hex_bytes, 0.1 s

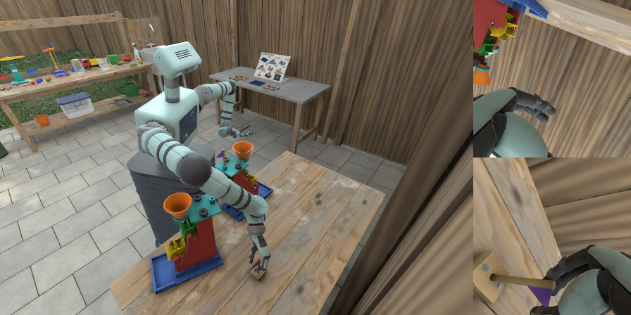R 43 775 412, -41 87 -29, 59 0 -81, 22, tips 12 22 104, 20 56 106, 5 57 105. L 65 697 1257, 93 -37 7, -8 -1 100, 75, tips 13 4 104, 20 -83 106, 5 -83 106. Base. Camera 867, -2 59 81, 100 3 0

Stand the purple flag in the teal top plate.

800800800800800800CF28018288008007D88008007DF7FF80080080080080080012E800800800800800800800800800800800800
